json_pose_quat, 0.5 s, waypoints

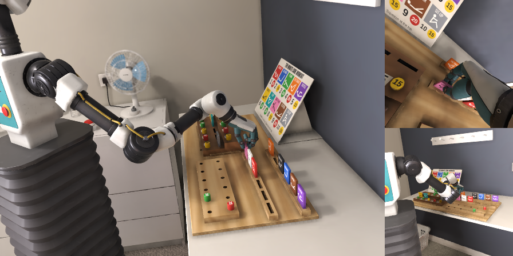R 467 -580 977, 0 0 -100, 64 -77 0, 5, tips 15 35 125, 24 56 126, 7 55 126, -10 40 66, -21 39 59. Base. Camera -555 -1158 1574, 71 58 -39, 58 -80 -12
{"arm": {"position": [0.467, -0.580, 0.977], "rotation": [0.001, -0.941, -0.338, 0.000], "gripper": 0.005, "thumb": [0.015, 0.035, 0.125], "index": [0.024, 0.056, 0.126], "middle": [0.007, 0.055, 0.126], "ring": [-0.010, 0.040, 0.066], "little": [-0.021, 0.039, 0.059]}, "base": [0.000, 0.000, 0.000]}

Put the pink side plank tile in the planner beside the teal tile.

{"arm": {"position": [0.474, -0.569, 1.038], "gripper": 0.000, "thumb": [0.016, 0.049, 0.120], "index": [0.023, 0.050, 0.124], "middle": [0.006, 0.049, 0.123], "ring": [-0.010, 0.040, 0.061], "little": [-0.020, 0.040, 0.055]}, "base": [0.000, 0.000, 0.001]}
